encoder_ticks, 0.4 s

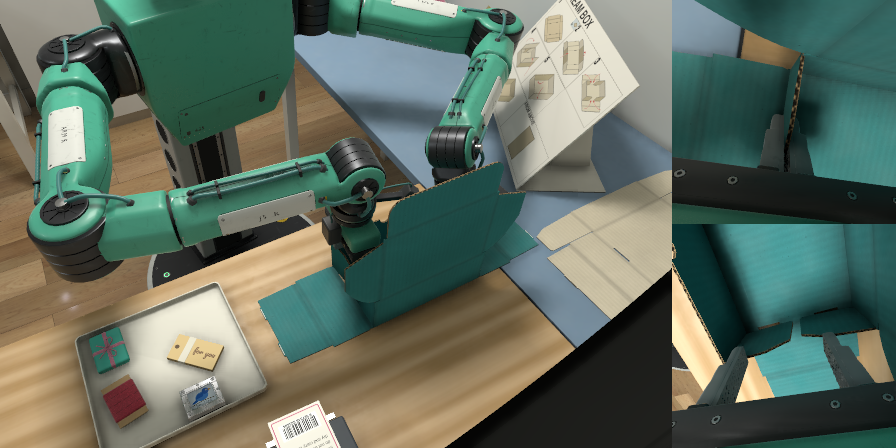R joints 91 20 -87 93 92 -93 -4, 575 -20 884, -2 1 -100, 97 -23 -2, 76. L joints 83 45 -88 106 66 -76 56, 637 195 820, 36 -4 -93, -12 -99 0, 2. Torso joints 507. Base. Camera 1005 -370 1585, -54 40 -74, 59 81 1
3078,2279,1057,3109,3094,989,2007,76,2988,2556,1044,3251,2804,1183,2690,2,507,0,0,2048

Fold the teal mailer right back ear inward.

3076,2277,1050,3099,3074,998,1997,88,2980,2552,1038,3245,2806,1189,2680,0,506,0,0,2048
